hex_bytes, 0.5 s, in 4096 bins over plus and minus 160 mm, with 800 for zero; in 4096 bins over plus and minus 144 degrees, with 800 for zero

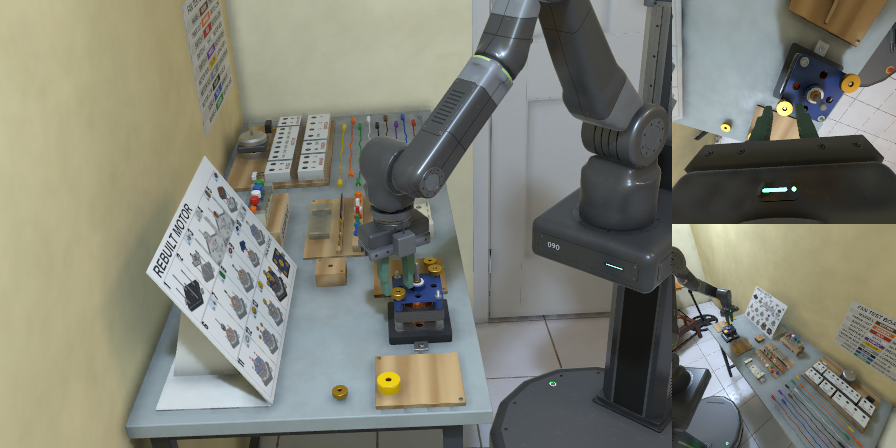R 39 713 1092, 0 100 0, 90 0 43, 32. Base. Camera 826, -4 47 88, 100 9 0

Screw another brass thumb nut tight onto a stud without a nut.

78671D7517FD800731B4E800800800
